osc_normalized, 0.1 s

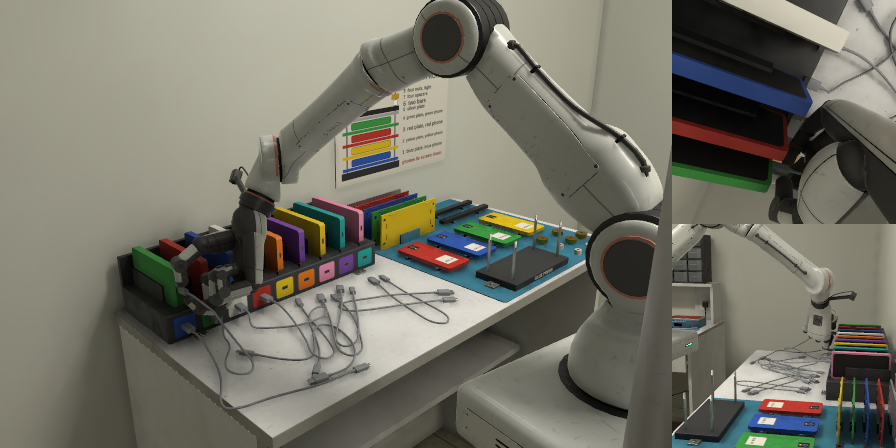R 659 380 96, 5 95 -32, -19 -30 -93, 6, tips 22 48 153, 25 87 156, 9 63 91, -14 60 81, -31 59 74. Base. Camera -317 684 572, 79 -51 -34, -55 -84 -2

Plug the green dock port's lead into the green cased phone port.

[-0.015, -0.038, 0.023, -0.029, -0.010, -0.001, 0.60, -0.004, -0.035, 0.020, -0.004, 0.035, 0.017, 0.000, -0.007, 0.016, 0.003, -0.018, 0.011, 0.005, -0.014, 0.012, 0.000, 0.000, 0.000]
